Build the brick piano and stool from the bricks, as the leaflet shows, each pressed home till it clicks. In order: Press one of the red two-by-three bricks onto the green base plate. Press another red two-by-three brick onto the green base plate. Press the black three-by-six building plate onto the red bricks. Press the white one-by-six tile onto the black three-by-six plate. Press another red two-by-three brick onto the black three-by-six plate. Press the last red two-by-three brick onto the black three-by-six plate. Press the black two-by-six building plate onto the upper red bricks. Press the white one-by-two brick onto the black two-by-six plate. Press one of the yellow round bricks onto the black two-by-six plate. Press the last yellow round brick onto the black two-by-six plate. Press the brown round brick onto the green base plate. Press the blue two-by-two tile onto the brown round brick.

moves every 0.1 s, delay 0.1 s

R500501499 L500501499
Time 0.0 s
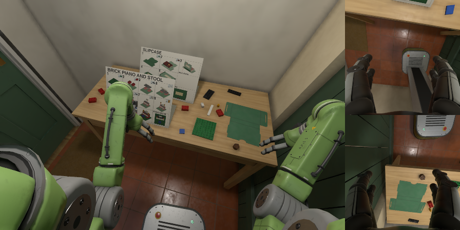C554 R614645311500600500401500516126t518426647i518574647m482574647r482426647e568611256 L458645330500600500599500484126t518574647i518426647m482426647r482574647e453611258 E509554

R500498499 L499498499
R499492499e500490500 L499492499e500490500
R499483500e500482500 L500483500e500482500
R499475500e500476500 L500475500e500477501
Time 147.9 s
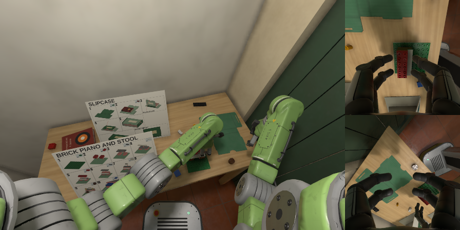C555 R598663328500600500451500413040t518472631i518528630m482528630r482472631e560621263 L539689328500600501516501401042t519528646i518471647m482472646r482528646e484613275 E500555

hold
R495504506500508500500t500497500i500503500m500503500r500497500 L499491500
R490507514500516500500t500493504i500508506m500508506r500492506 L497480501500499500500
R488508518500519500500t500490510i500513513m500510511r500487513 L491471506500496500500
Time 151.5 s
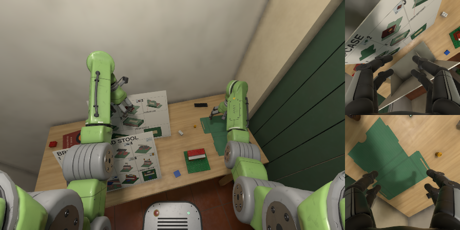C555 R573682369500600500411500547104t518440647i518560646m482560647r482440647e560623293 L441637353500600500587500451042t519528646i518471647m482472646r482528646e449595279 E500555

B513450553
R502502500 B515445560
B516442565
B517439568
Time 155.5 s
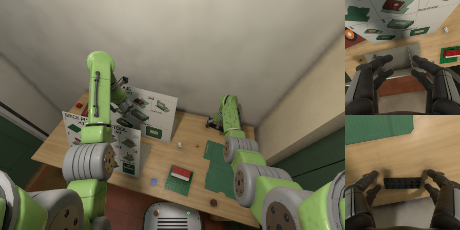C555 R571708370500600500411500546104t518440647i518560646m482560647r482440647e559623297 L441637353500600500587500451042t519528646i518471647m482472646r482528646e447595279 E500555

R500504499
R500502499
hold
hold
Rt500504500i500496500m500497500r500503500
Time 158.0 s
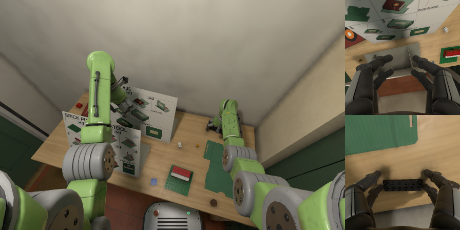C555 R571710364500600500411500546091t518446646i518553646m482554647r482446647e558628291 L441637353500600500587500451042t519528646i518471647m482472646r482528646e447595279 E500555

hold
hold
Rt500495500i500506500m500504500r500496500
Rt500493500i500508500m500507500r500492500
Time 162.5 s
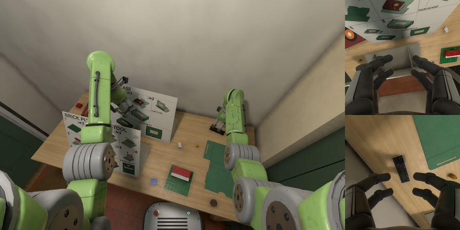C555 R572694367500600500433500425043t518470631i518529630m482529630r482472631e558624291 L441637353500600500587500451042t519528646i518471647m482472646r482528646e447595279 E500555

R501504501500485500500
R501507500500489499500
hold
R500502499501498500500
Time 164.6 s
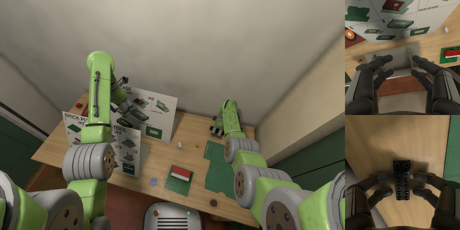C555 R572714368500600500454500411042t518471630i518529630m482529631r482471631e559623297 L441637353500600500587500451042t519528646i518471647m482472646r482528646e447595279 E500555

Ri500495500m500495500r500505500
Ri500495500m500495500r500505500
Rt500501500i500495500m500495500r500505500
Rt500501500i500495500m500495500r500505500
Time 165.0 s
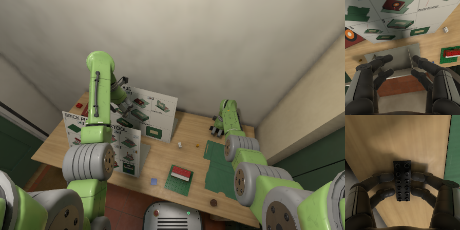C555 R573714368501600500454500411031t518477630i518524630m482524630r482476630e559622298 L441637353500600500587500451042t519528646i518471647m482472646r482528646e447595279 E500555

Rt500503500i500501500m500501500r500499500
Rt500500499i500498499m500498499r500502499
R500500499t500502499i500495498m500495498r500506498
R500497499t500501499i500494498
R500494499
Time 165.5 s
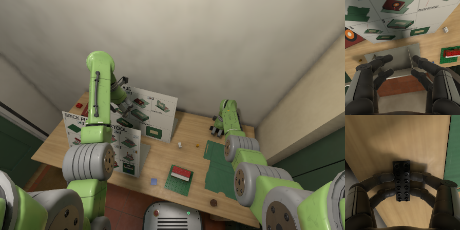C555 R573714368501600499454500411028t518477630i518521630m482522630r482479630e559622298 L441637353500600500587500451042t519528646i518471647m482472646r482528646e447595279 E500555

R499492498i500497499r500504499
R500491499r500504498
R500491499
R500490500
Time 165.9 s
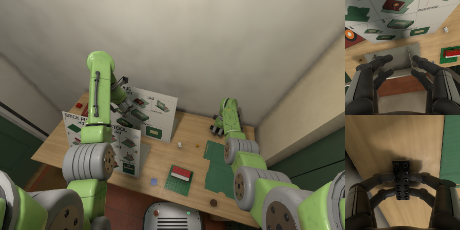C555 R573710368501600500454500411026t518478630i518520630m482520630r482479630e559623296 L441637353500600500587500451042t519528646i518471647m482472646r482528646e447595279 E500555

R500489499
R500487500r500505498
R500488498
R500491500
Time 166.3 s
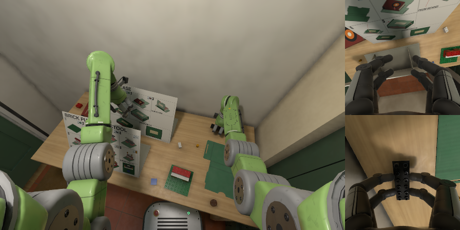C555 R573705368501600500454500411026t518478630i518520630m482521630r482479630e559624294 L441637353500600500587500451042t519528646i518471647m482472646r482528646e447595279 E500555

hold
hold
hold
R500490499
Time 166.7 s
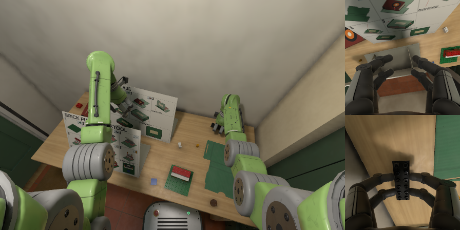C555 R573704368501600499454500411026t518478630i518520630m482521630r482479630e559624294 L441637353500600500587500451042t519528646i518471647m482472646r482528646e447595279 E500555

R500478499500499500500
R500466499500494500500
R500459498500488501500
R500451499500483501500
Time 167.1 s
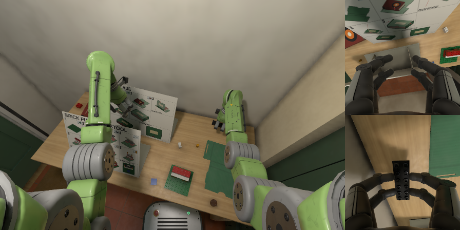C555 R573694367501600500459500409026t518478630i518520630m482521630r482479630e558624292 L441637353500600500587500451042t519528646i518471647m482472646r482528646e447595279 E500555

R500446500500481500500
R499444500499480500500
R499444499499480500500
R500444499499480500500
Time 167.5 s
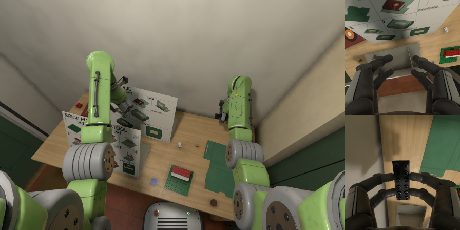C555 R573671368500600501484501401026t518478630i518520630m482521630r482479630e558619292 L441637353500600500587500451042t519528646i518471647m482472646r482528646e447595279 E500555

R500445499499480500500
R500447500499480500500
R500450499499482500500
R500457499499485500500r500505497
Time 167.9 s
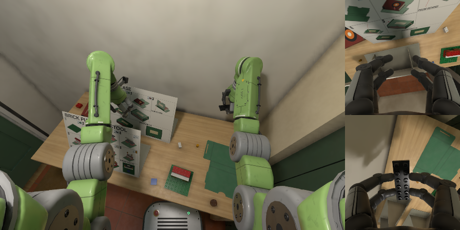C555 R573649368500600501512501401026t518478630i518520630m482521630r482479630e559608294 L441637353500600500587500451042t519528646i518471647m482472646r482528646e447595279 E500555

R500465499499488500500
R500480499499492500500
R500492499
hold
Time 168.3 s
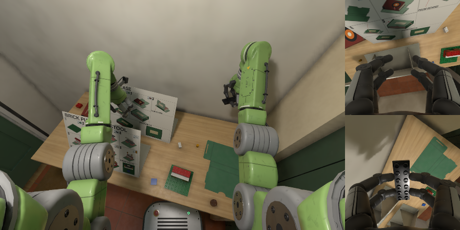C555 R573637368500600500526500403026t518478630i518520630m482521630r482479630e559598295 L441637353500600500587500451042t519528646i518471647m482472646r482528646e447595279 E500555

hold
hold
B500504500
B500512500
B499522500
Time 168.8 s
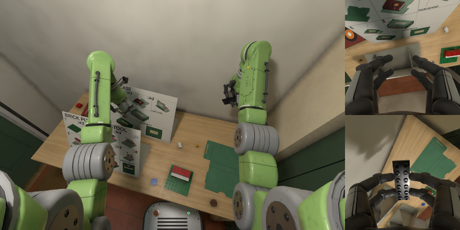C555 R572637368500600500526500403026t518478630i518520630m482521630r482479630e558597295 L440637353499600500587500451042t519528646i518471647m482472646r482528646e447595279 E500555

B499530500
B498538500
B498545501
B498552501
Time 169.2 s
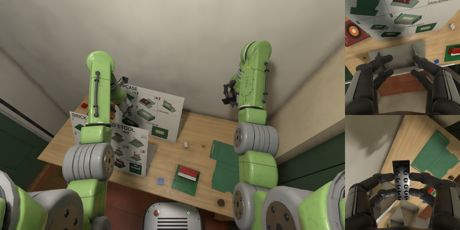C555 R572637368500600500526500403026t518478630i518520630m482521630r482479630e558597295 L440637353499600500587501451042t519528646i518471647m482472646r482528646e446595279 E500555

B498557500
B498561500
B498564500
B498567501
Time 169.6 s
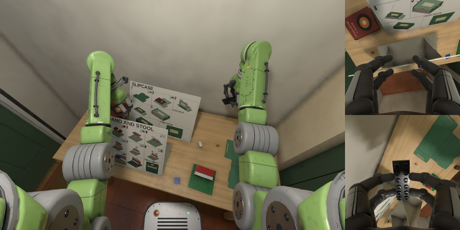C555 R572637368500600500526500403026t518478630i518520630m482521630r482479630e558597295 L440637353499600500587501451042t519528646i518471647m482472646r482528646e447595279 E500555

B497567501
B497566501
B498564500
B498562500
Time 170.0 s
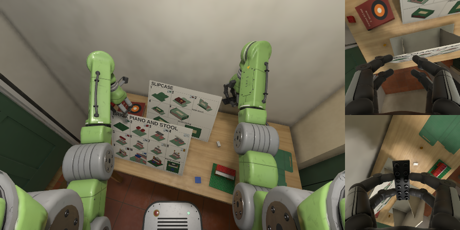C555 R573637368500600500526500403026t518478630i518520630m482521630r482479630e559597295 L441637353500600500587500451042t519528646i518471647m482472646r482528646e448595278 E500555

B498557500
B498552501
B498546501
B498538500
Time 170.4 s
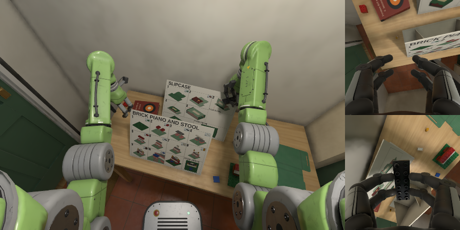C555 R573637368500600500526500403026t518478630i518520630m482521630r482479630e560597295 L441637353500600500587500451042t519528646i518471647m482472646r482528646e448595279 E500555

B499530500
B499521500
B500513500
hold
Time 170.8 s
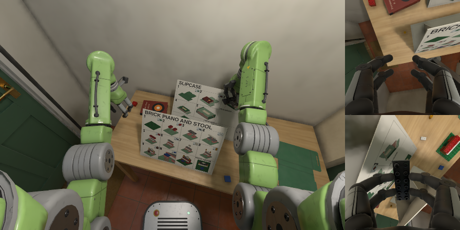C555 R573637368501600500526500403026t518478630i518520630m482521630r482479630e560597295 L441637353500600500587500451042t519528646i518471647m482472646r482528646e448595279 E500555

hold
hold
hold
hold
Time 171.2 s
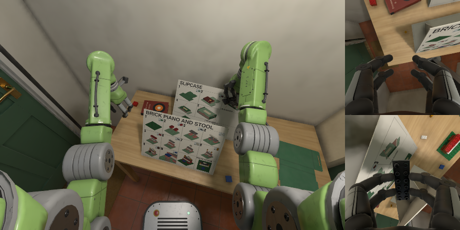C555 R573637368500600500526500403026t518478630i518520630m482521630r482479630e559597295 L440637353500600500587500451042t519528646i518471647m482472646r482528646e447595278 E500555

hold
hold
hold
hold
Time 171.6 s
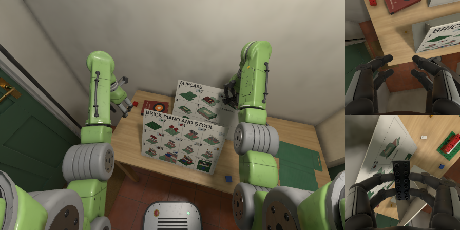C555 R573637368500600500526500403026t518478630i518520630m482521630r482479630e559597295 L441637353500600500587500451042t519528646i518471647m482472646r482528646e447595279 E500555

R507508487500503500500e502504489
R515515474500506500500e503510477
R521522463500509500500e504519469
R525525459500510499500e504523465
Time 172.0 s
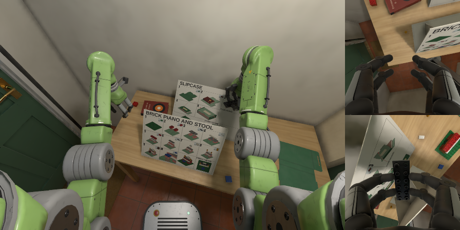C555 R575641363500600500522500402026t518478630i518520630m482521630r482479630e560600290 L441638353500600500587500451042t519528646i518471647m482472646r482528646e447595278 E500555

R526528456500510499500e503522464
R527527456500510500500
R527528456499511500500
R527528456499511499500
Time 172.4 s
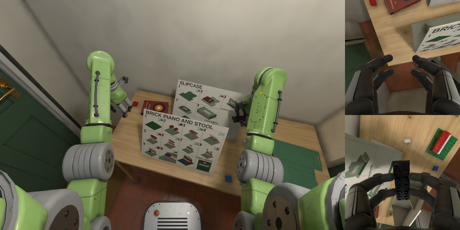C555 R586650346501600501508501400026t518478630i518520630m482521630r482479630e561609275 L441637353500600500587500451042t519528646i518471647m482472646r482528646e447595279 E500555

R527529455499511499500
R526528455499511499500
R526528456499511499500
R526529456500511499500
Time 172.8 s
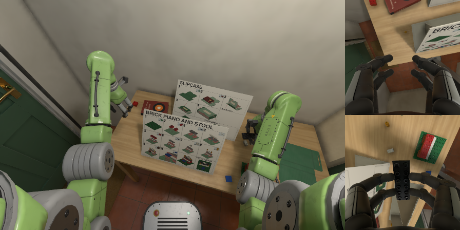C555 R597661328501600500492500400026t518478630i518520630m482521630r482479630e560617262 L441637353500600500587500451042t519528646i518471647m482472646r482528646e447595279 E500555

R526531457500510499500
R524534460500510499500
R520538466499510499500
R516540473499510499500
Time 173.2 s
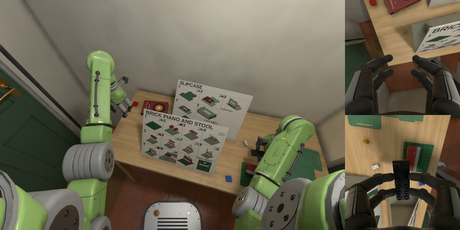C555 R608674311502600501477501403026t518478630i518520630m482521630r482479630e557623253 L441637353500600500587500451042t519528646i518471647m482472646r482528646e447595279 E500555

R510538483500508499500
R505534492500506499500
R501528497500504499500
R500521499
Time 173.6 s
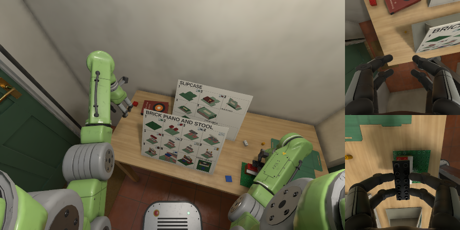C555 R612689303502600500466500406026t518478630i518520630m482521630r482479630e556629250 L441637353500600500587500451042t519528646i518471647m482472646r482528646e447595279 E500555

R499512500
hold
R500501500
hold
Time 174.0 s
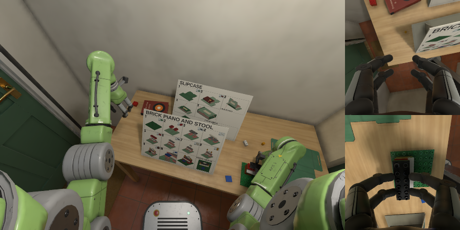C555 R612695303503600499464500407026t518478630i518520630m482521630r482479630e556631249 L441637353500600500587500451042t519528646i518471647m482472646r482528646e447595279 E500555

R500501499
R500503499
R500506499
R500507500
R500506499
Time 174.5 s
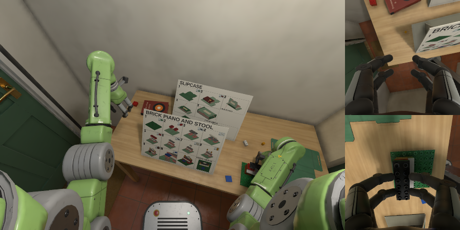C555 R612696303503600500464501407026t518478630i518520630m482521630r482479630e556631249 L441637353500600500587500451042t519528646i518471647m482472646r482528646e447595279 E500555

R500505499
R500504499
hold
hold
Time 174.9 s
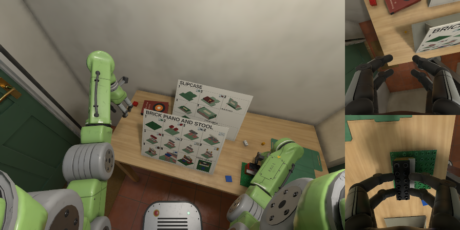C555 R612698303503600500464501407026t518478630i518520630m482521630r482479630e556631249 L441637353500600500587500451042t519528646i518471647m482472646r482528646e447595279 E500555

R500501499
hold
R500501499499500500500
hold
R499502500499499500500
R499503500
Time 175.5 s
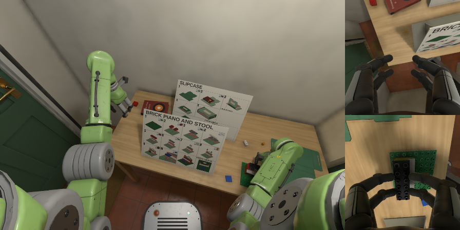C555 R612698303503600499464500407026t518478630i518520630m482521630r482479630e556631250 L441637353500600500587500451042t519528646i518471647m482472646r482528646e447595279 E500555

R500503499
R500504499
R500506499
R500503499
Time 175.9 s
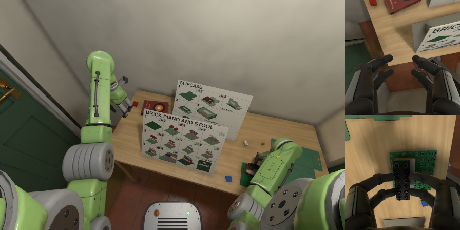C555 R612699303503600498465499406026t518478630i518520630m482521630r482479630e556632250 L441637353500600500587500451042t519528646i518471647m482472646r482528646e447595279 E500555

R500501499
hold
hold
hold
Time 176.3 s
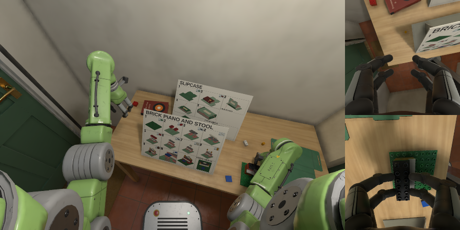C555 R612699303503600498465499406026t518478630i518520630m482521629r482479629e556632250 L441637353500600500587500451042t519528646i518471647m482472646r482528646e447595279 E500555

Ri500498499m500497499r500504499
R500500499i500499500m500499500r500501500
Rt500499500i500501500m500501500r500499500
Rt500498500i500502500m500502500
Rt500497500i500503500m500503500r500497500
Rt500494500i500507500m500506500r500494500
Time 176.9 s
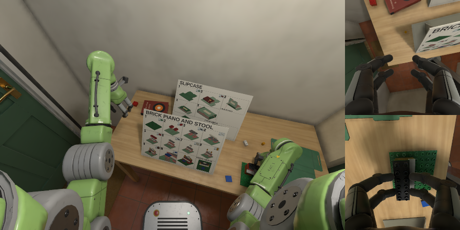C555 R612699303503600498465499406028t518477630i518521630m482522629r482478629e556632250 L441637353500600500587500451042t519528646i518471647m482472646r482528646e447595279 E500555

Ri500507501m500506501r500494501
Rt500496501m500505501r500495501
Ri500503500
hold
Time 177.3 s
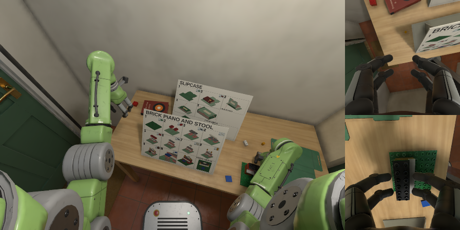C555 R612699303503600498465499406041t518471631i518528631m482528630r482472630e556632250 L441637353500600500587500451042t519528646i518471647m482472646r482528646e447595279 E500555

Ri500501500
Rm500501500
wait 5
R499500500
R499499500
R500493499
R500488499
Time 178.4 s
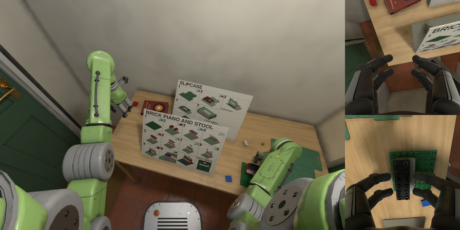C555 R612699303503600498465499406042t518471631i518529631m482529630r482472630e556632250 L441637353500600500587500451042t519528646i518471647m482472646r482528646e447595279 E500555

R500488499
R499493499
hold
R500499500
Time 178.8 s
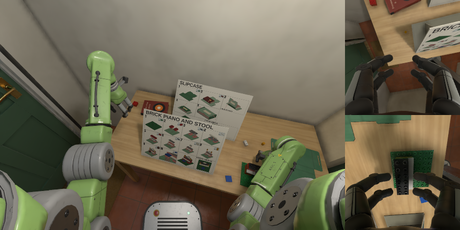C555 R612694303503600498465500406042t518471631i518529631m482529630r482472630e556630250 L441637353500600500587500451042t519528646i518471647m482472646r482528646e447595279 E500555

hold
hold
R500502499t500504500i500497500m500497500r500503500
R500503499500500501500t500509500i500491500m500492500r500508500
